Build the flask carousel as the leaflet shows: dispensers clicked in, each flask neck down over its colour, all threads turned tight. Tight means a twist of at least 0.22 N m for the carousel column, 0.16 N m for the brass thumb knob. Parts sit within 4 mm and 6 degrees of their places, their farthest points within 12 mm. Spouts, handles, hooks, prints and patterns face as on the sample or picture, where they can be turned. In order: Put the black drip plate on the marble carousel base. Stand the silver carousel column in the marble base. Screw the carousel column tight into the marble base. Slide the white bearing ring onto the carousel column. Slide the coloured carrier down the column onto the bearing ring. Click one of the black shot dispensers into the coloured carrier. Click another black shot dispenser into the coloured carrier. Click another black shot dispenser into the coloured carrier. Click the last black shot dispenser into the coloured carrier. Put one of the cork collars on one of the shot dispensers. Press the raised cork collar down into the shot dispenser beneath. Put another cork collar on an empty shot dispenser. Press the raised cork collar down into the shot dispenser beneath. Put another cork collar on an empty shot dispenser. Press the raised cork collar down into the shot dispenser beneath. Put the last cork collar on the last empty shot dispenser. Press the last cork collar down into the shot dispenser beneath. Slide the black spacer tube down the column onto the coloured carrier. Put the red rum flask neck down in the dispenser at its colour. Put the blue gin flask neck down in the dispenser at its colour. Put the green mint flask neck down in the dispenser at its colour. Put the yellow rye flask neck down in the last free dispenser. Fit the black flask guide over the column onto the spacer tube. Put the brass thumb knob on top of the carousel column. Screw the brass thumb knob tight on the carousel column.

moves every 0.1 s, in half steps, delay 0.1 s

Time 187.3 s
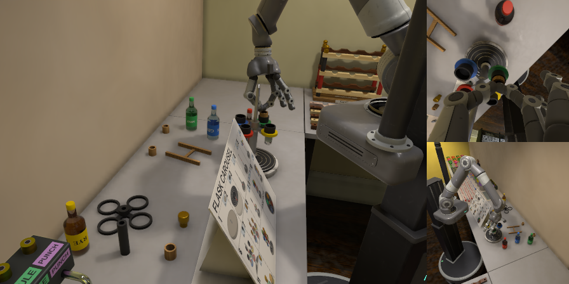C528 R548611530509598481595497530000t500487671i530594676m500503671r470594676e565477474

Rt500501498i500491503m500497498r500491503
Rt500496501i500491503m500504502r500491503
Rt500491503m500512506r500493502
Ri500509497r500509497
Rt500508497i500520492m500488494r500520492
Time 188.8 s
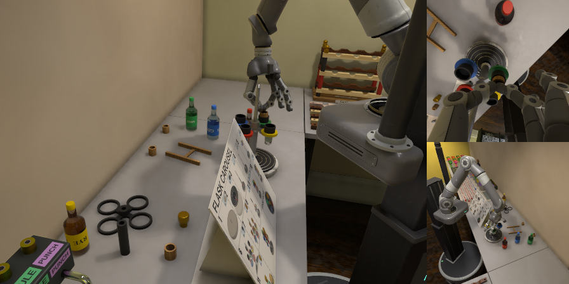C528 R548611530509598481595497530000t500485671i530584680m500504672r470584680e565477474

Ri500509497r500509497
Rt500508497i500520492m500488494r500520492
Rt500527487i500520491m500462474r500521491
Rt500537479i500510495m500451460r500510495
Rt500529482i500498501m500462469r500498501
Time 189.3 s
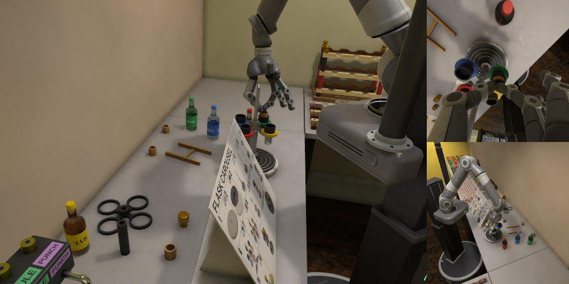C528 R548611530509598481595497530000t500485671i530597675m500503671r470598675e565477474

Rt500523487i500491504m500468477r500491504
Rt500517490m500474483r500491504
Rt500512494i500491504m500481489r500491504
Rt500506497i500491503m500489494r500491503
Rt500501499i500491503m500497499r500491503
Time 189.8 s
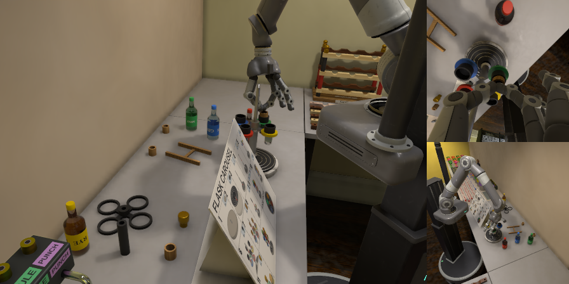C528 R548611530509598481595497530000t500486670i530591677m500503671r470591678e565477474

Rt500496501i500491503m500504502r500491503
Rt500491503m500512506
Rt500492503i500509497r500509497
Rt500507498i500520492m500490495r500520492
Rt500526488i500521491m500464476r500521491
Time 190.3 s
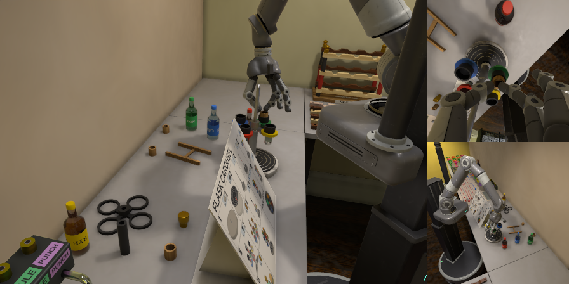C528 R548611530509598481595497530009t500479673i530582681m500512676r470582681e565477474

Rt500538478i500511495m500451459r500511495
Rt500529483i500496502m500463471r500496502
Rt500522487i500491504m500469478r500491504
Rt500517490i500491504m500476484r500491504
Rt500511494i500491504m500483490r500491504
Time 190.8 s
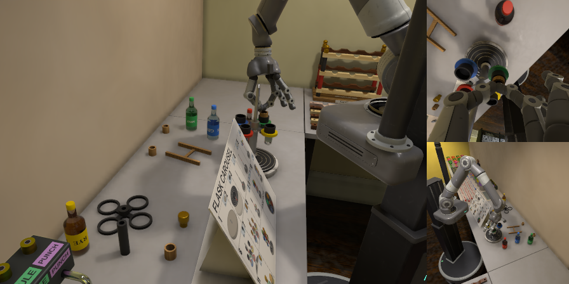C528 R548611530509598481595497530000t500487670i530594676m500503671r470594676e565477474

Rt500506497i500491503m500490495r500491503
Rt500500499i500491503m500498499r500491503
Rt500495502i500491503m500506504r500491503
Rt500491503i500498501m500513506r500498501
Ri500511496m500511505r500511496
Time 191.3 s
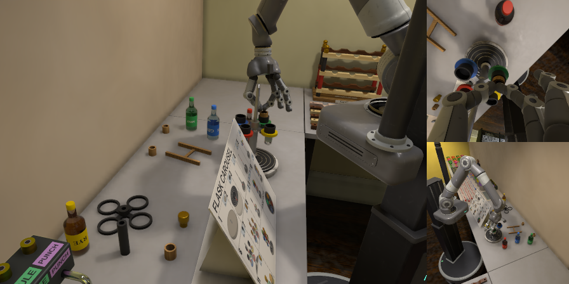C528 R548611530509598481595497530000t500483672i530582681m500506673r470582681e565477474

Rt500508497i500521492m500489494r500521491
Rt500526488i500519492m500463477r500519491
Rt500538478i500509496m500451460r500509496
Rt500531481i500498500m500461468r500499501
Rt500524485i500491504m500467475r500491504
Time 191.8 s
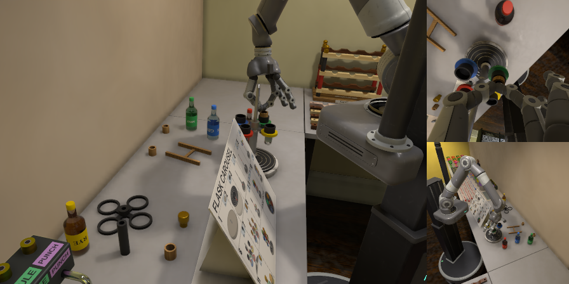C528 R548611530509598481595497530000t500487670i530601673m500503671r470602673e565477474

Rt500518489i500491504m500473481r500491504
Rt500513493i500491504m500480488r500491504
Rt500508496i500491503m500488493r500491503
Rt500502499i500491503m500496498r500491503
Rt500497501i500491503m500503502r500491503
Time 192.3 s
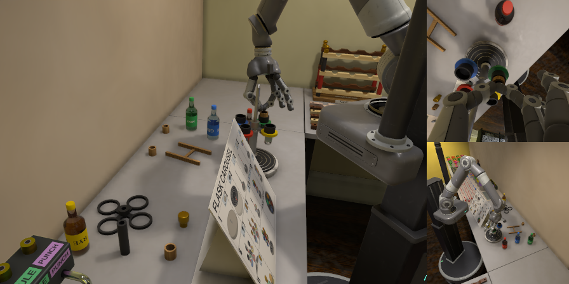C528 R548611530509598481595497530000t500486670i530587679m500503671r470588679e565477474

Rt500492503i500491503m500511505r500492503
Rt500492503i500507498m500512506r500506498
Rt500506498i500519493m500491496r500518493
Rt500525488i500521491m500465477r500521492
Rt500537478i500511495m500451459r500512495
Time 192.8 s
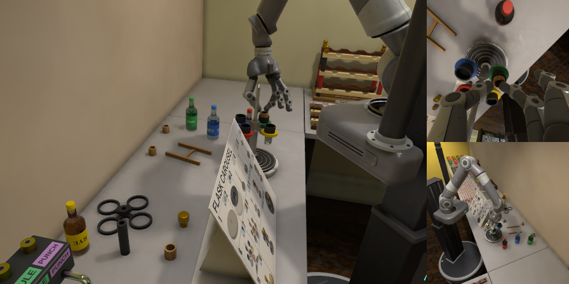C528 R548611530509598481595497530000t500483672i530594677m500505673r470593677e565477474

Rt500529483i500497501m500463470r500497501
Rt500522487i500491504m500469478r500491504
Rt500517491i500491504m500476484r500491504
Rt500511494i500491504m500483490r500491504
Rt500506497i500491503m500490495r500491503
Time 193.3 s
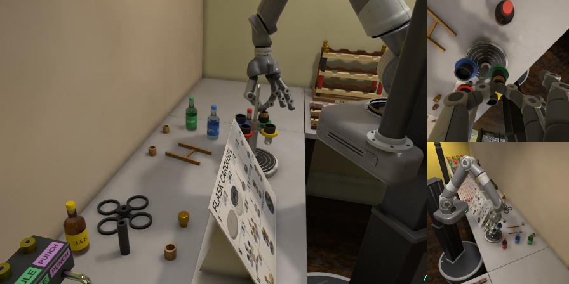C528 R548611530509598481595497530000t500487670i530591678m500503671r470592678e565477474

Rt500500499i500491503m500498499r500491503
Rt500495502i500491503m500506503r500491503
Rt500493502i500496502m500509504r500496501
Rt500487503i500514495m500518505r500514495
Rt500479503i500532485m500527505r500532485
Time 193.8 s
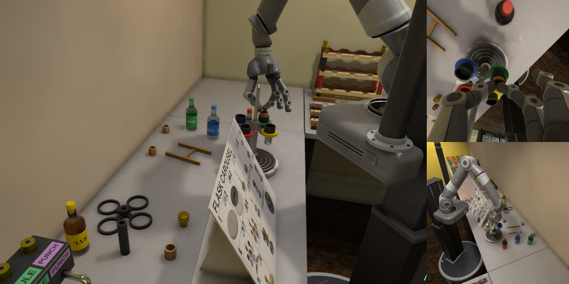C528 R548611530509598481595497530002t500482672i530580682m500508674r470580682e565477474

Rt500479503i500536480m500528504r500532484
R500496500i500523486m500521502
R499484502t500493501i500515488m500508500r500515489
R498470504t500498500i500509493r500511491
R496460505t500501500m500498499r500508493
